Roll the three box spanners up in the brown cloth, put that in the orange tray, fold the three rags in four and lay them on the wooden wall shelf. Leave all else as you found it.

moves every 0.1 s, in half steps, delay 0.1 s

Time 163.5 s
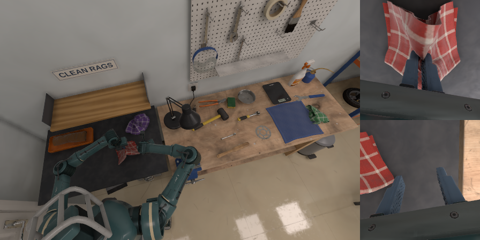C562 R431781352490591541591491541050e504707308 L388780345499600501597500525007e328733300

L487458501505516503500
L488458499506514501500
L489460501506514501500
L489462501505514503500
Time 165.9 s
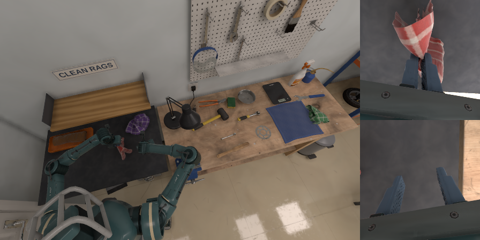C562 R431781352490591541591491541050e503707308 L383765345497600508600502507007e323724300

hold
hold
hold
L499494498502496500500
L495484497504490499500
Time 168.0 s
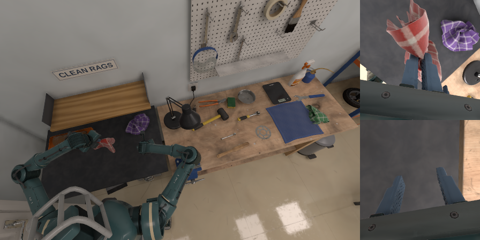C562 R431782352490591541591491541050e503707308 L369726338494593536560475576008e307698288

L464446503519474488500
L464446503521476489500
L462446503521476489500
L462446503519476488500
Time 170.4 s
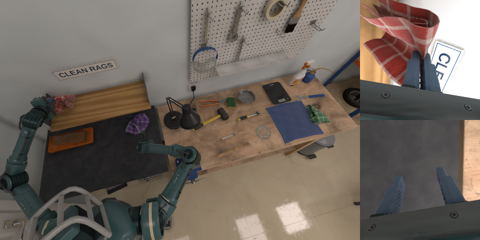C562 R431781352490591541591491541050e503707308 L316683389478544587490410543004e301697283

L483506586508502502500e555500543
L484504581508502502500
L487504559
L493502535504500501500
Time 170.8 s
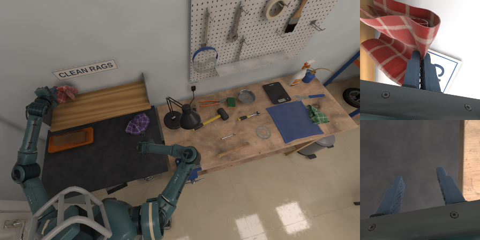C562 R431782352490591541591491541050e503707308 L312685407478539589491408538004e313697292

L498500516504500501500
hold
hold
hold
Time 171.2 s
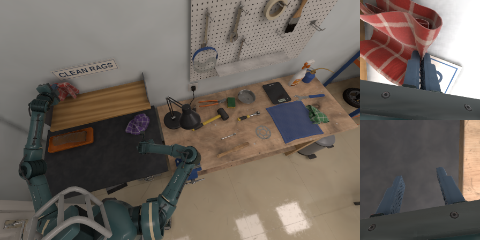C562 R431782352490591541591491541050e503707308 L311685410478538590491407536004e316697293

hold
hold
hold
hold
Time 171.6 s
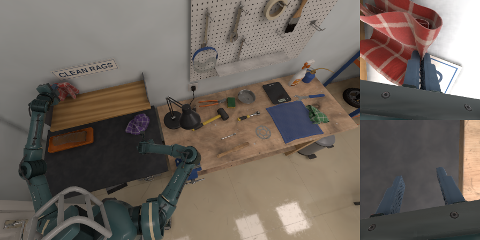C562 R431782352490591541591491541050e503707308 L311685410478537590491407536004e316697293

hold
hold
hold
hold
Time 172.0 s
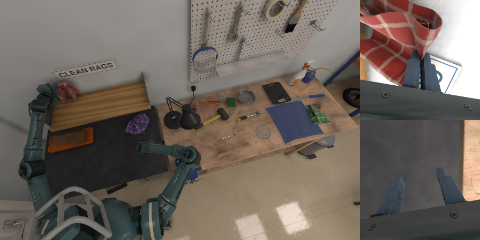C562 R431782352490591541591491541050e503707308 L311685410478537590491407536004e316697293

hold
L500506498
L501512496
L502524492
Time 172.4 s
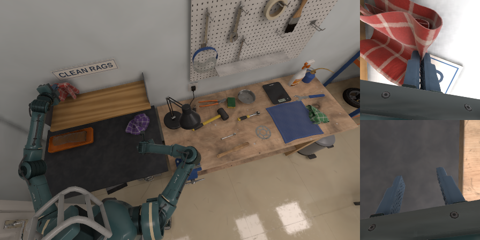C562 R431782352490591541591491541050e503707308 L311686410478537590491407536004e315698293

L503534486
L504538483
L505536479
L506534475
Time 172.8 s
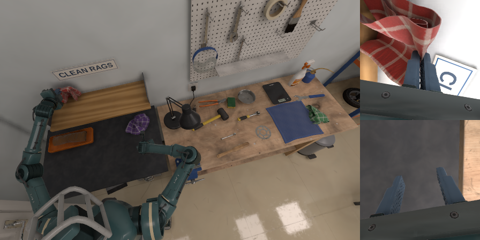C562 R431782352490591541591491541050e503707308 L312693406478537590491407536004e309702290

L507532473502500500500e463516474
L507532471
L507532471
L507532471
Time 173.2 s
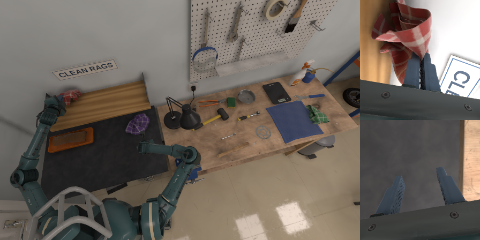C562 R431782352490591541591491541050e504707308 L314700400477536590491407535004e301706285

L509530471502502500500
L508530469
L508528469
L508528467500500500500
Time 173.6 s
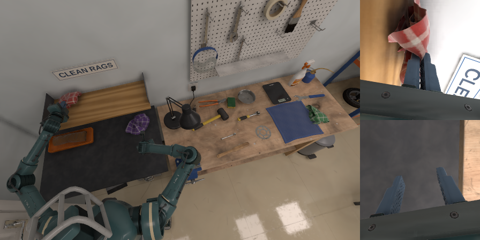C562 R431782352490591541591491541050e504707308 L315707393478535591492406534004e295711280

L508526467502500500500
L508528467
L508526467e483506479
L508526467
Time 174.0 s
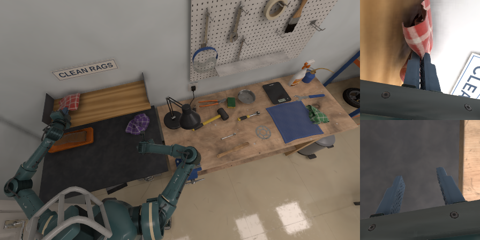C562 R431782352490591541591491541050e504707308 L317713386478535591492406534004e290714276

L508526467
L508526467500500500500
L508520469
L508516477
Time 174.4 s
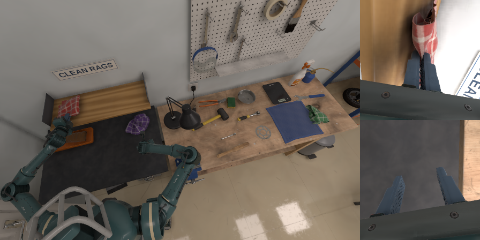C562 R431782352490591541591491541050e504707308 L319719378478534591492406533004e286717271

L503510486
L501506494
L500502498
hold
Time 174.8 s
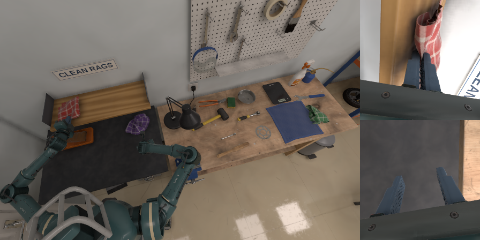C562 R431782352490591541591491541050e504707308 L319720376478534591492406533004e285718269

hold
L500494502500500500514
L499488504
L499490504
L500498500
L501498494
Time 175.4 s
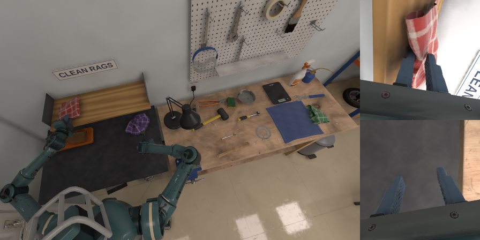C562 R431782352490591541591491541050e504707308 L319719376478535591492406534018e285717269

L503498486
L506498475
L508498469e490492483
L507496473
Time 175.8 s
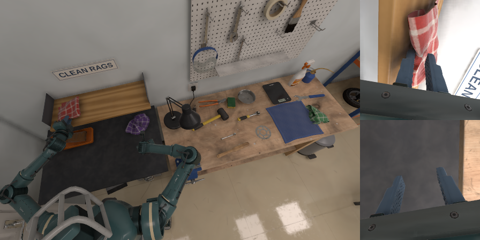C562 R431782352490591541591491541050e503707308 L320718372478534591492406533018e283717267

L505498481
L505500487
L506500485
L509502471498500501500
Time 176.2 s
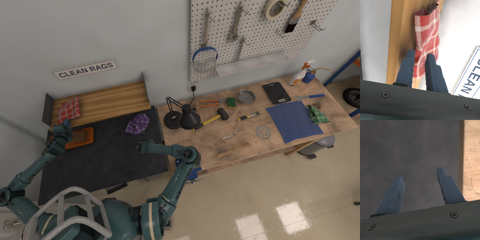C562 R431782352490591541591491541050e503707308 L321718368478534591492406533018e283716265

L514504460
L515504456496500501500
L515504458495502503500
L512502468
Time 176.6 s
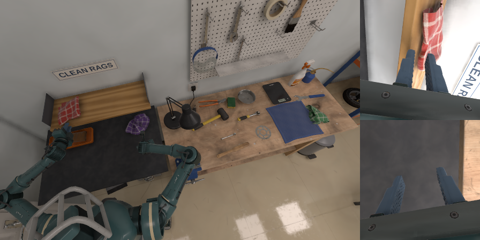C562 R431782352490591541591491541050e503707308 L324719361477536591493407535018e281716263

L507500481498500501500
L504500493
hold
hold
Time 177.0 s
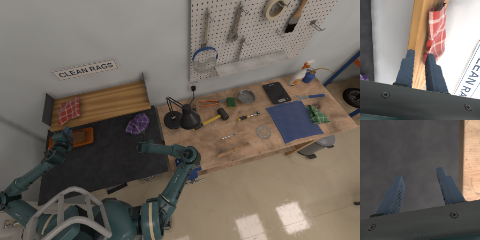C562 R431782352490591541591491541050e503707308 L326719356477537590495407537018e280716261

hold
R502500500500500500510 L503504497497502503532
R501500502500502502500 L508508494494504507500
R501500504501504504500 L513514491490508514500
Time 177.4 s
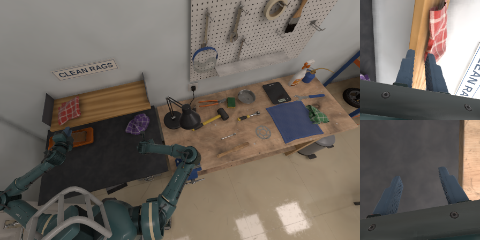C562 R431782352490591541591492541060e504707308 L326720355478539590498408539027e280716261

R500500506501504504500 L517520488487512519500e500490500
R502502509500506506500 L520522484486514523500
R503502511500508508500 L523524483484516525500
R502502515500510508500 L523526483483516527500
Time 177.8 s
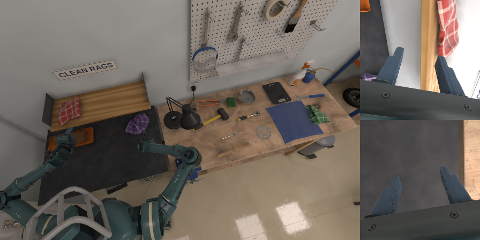C562 R431782354488590542593495537060e504708307 L330724352480543588515413546050e281715261

R502502517500510510500 L521524483484514525500
R502502517501512513500 L521524483484514525500
R504500516501512513500 L522524485484514525500
R504500517501512511500 L523528489485516525500
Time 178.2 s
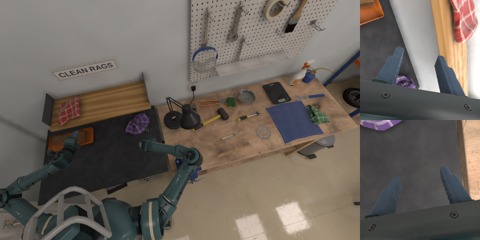C562 R432782357484589543596503529060e506710307 L335729348480550584537424554050e282714263

R504502517501512511500 L524532494487518526500
R504502517501512513500 L527534499487518526500e512492519
R504502517499512512500 L528536503489518526500
R506502518500512510500 L530536505491518527500
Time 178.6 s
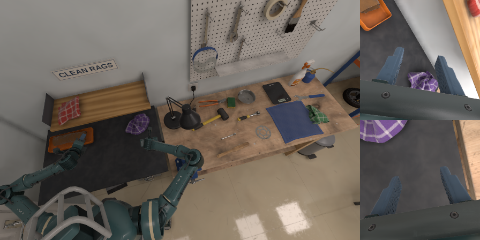C562 R433782361480587546597511520060e508712306 L341736347481554582558439554050e284713267

R504502517501512511500 L528538505490518524500
R504500517501512513500 L528538505490518524500
R504500517501512513500 L530538505491520527500
R504502517501512511500 L530538505491520527500
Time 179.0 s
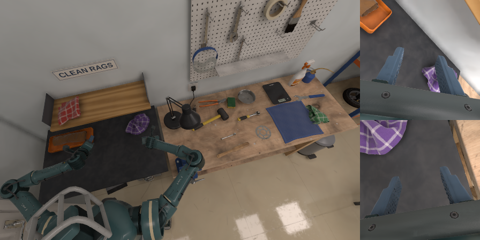C562 R434783365477585548597520511060e509714305 L347745348481556581576456548050e288714273

R504502517501512511500 L528538505490520524500
R504500517501512513500 L528538505490518524500e522498526
R504500517501512513500 L528538505492518525500e524496527
R504502517501512513500 L530536503491520527500
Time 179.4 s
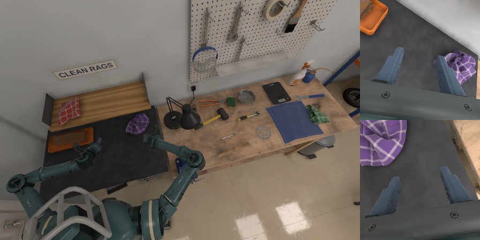C562 R435783369474582551596528503060e510716304 L353753350482558579589475538050e292714278

R504502517500512510500 L528536505491520527500
R504502517500512510500 L528538505492520525500
R502502517501512513500 L528538503490520524500
R504500517501512513500 L528538505489518526500
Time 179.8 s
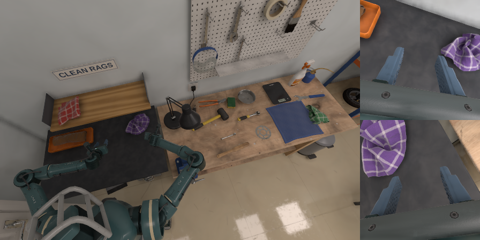C562 R435783373472580553593536494060e510718304 L359761350482559579597495525050e298715284

R504500517501512513500 L530538505491518527500
R504502517501512511500 L527536507492520525500e535496525
R503502519501512511500 L525534508492520525500
R504500517501512513500 L521530516496522524500
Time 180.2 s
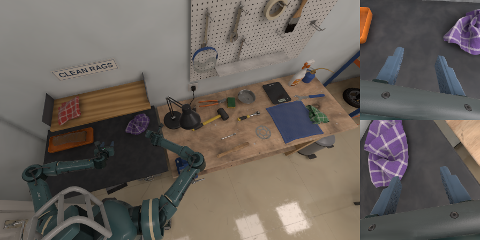C562 R436784377470577557588545486060e511720304 L365770352482561577598516510050e305715290

R504502517501512513500 L517528523499524522500
R503502521501510511500 L516524527499524522500
R499504522499506512500 L516524529500524523500
R494508523501504513500 L516524529500526523500
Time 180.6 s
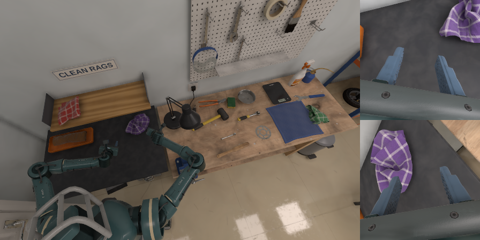C562 R437784381468574560582553479060e511722304 L369775357485559579594534493050e310716293

R492512525501500513500 L514524528500526523500
R489514528501496513500 L514522528501524521500
R486516532502494515500 L516522529501524521500e524496512
R482518531502492515500 L516524527500524523500
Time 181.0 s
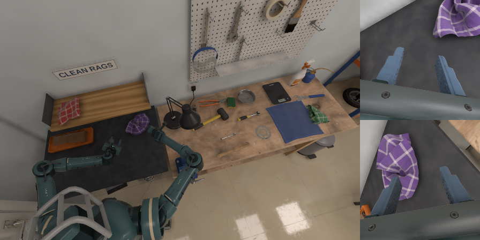C562 R435787387460570560577561480060e509725305 L373781363490556582584549476050e314717295

R484518531501490513500 L516522529500526523500
R484516533503490513500 L514524526500526523500
R484516533502492515500 L514524526501524521500
R484516531502494515500 L516526527499524520500
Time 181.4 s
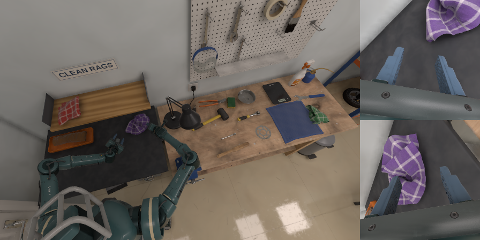C562 R430791395448563557570570487060e502729309 L376787370498554584566564461050e320717298

R486514532503494513500 L516524529500526523500e518512509
R487514528501492511500 L516524527500526523500e515518508
R488514522502492509500 L514524526500524523500
R491510518502494509500 L514522526501522521500
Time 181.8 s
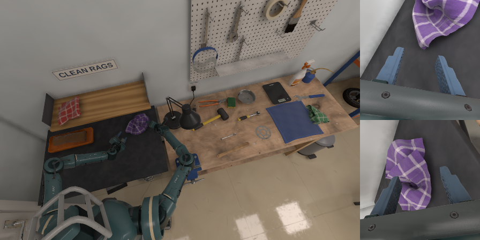C562 R427794401439557555564576491060e497741309 L380792376504554584545574450050e324719300

R494508515500496506500 L513520524501522519500e510526502
R496506509 L510516517500516515500e504528501
R497502505501500502500 L503510511500510510500
R498500501 L505504505
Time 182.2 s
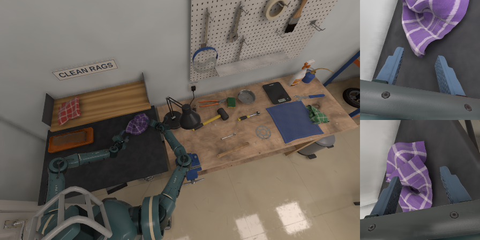C562 R426795403436555554561579493060e494745309 L382796380508554584531578446050e325723300

hold
L500500500
R500500500
hold
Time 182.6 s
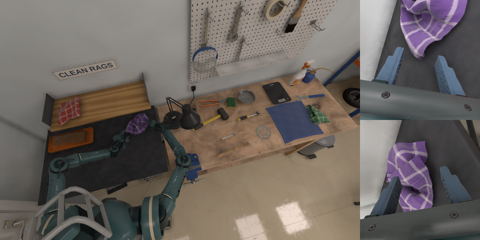C562 R426796403436554554561579493060e493746309 L382796381509554583529579446050e326723301

hold
R497502503 L499502504
R492502506 L500504510
R485504511 L500506516500502500500
R481506518 L500506523
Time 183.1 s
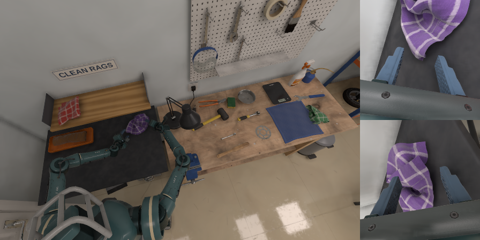C562 R425796404436554554561579493060e492746309 L382797382509554583529579446050e326724301

R476506521 L501504527
R476506521 L503504530500500502500
R476504521499500498500 L501504527e516518504
R479502519 L502502525e508522500
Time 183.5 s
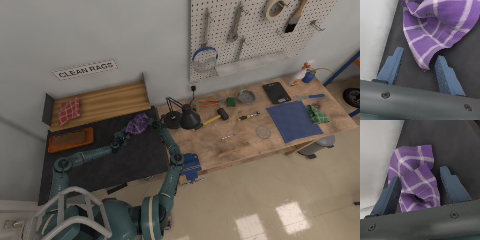C562 R420797409436554554561579493060e484748312 L383798388509555583528579445050e330725302

R482500514500500500500 L500502518
R490500508 L501500513
R497502503
hold
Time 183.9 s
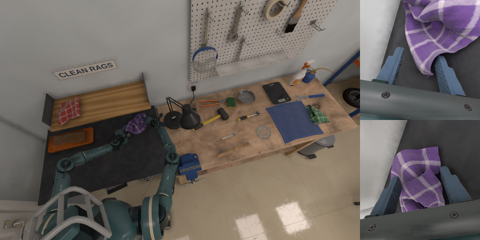C562 R417797412436555554561579493060e476747313 L383798392509555583528579445050e332728302

hold
R498494500500500500497 L500498500500500500496
R500490500502500500490 L500496500500498500490
R500486500 L499496498
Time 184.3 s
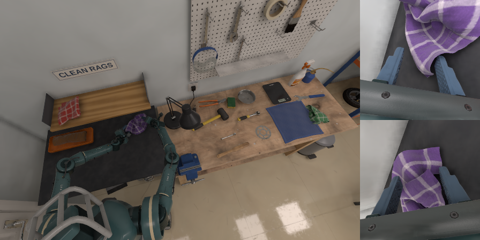C562 R417796412436555554561579493054e476747314 L383798392509555583528579445045e332728302

R502486499500500500493 L501496496500500498493
R504486499 L501498496
R502488499500500500491 L501498494500500500493
R502492499 L501500494
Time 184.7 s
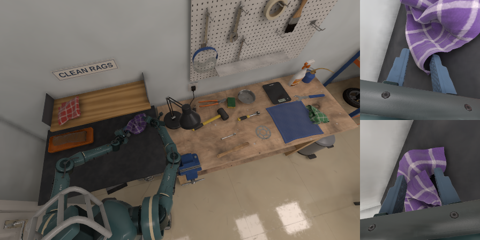C562 R417794411436554554561579493039e478746314 L383797391509554583529579446029e331728302

R504498499500500500489 L501502496500500500494
R506504500 L501502496
R506506500500500500488 L501502496500500500494
R508508500 L501502496
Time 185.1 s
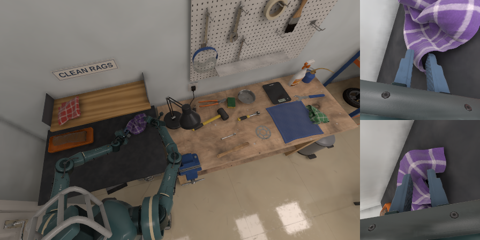C562 R418793411436554554561579493019e480745313 L383797390509554583529579446016e331728301

R508508500500500500493 L503504497500500500486
R508510500500500500493 L503506495
R507510498 L503506495
R502508499500500500495 L501504496
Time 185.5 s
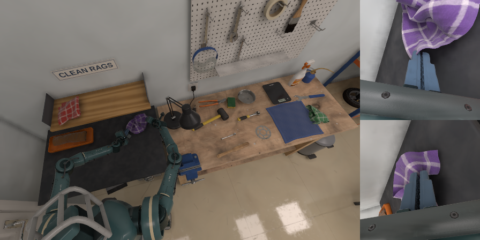C562 R420795411436554554561579493003e480747313 L384798389509554583529579446002e330729301

hold
R500500500 L500500500
hold
hold
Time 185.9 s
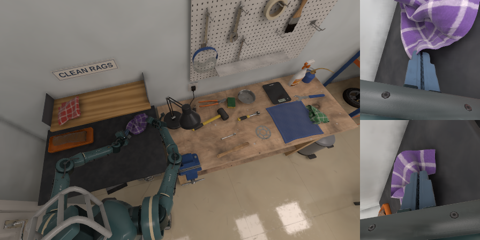C562 R420796411436554554561579493002e480747313 L384799389509554583529579446002e330729301

hold
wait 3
Re499510498
hold
R498500500e495518495
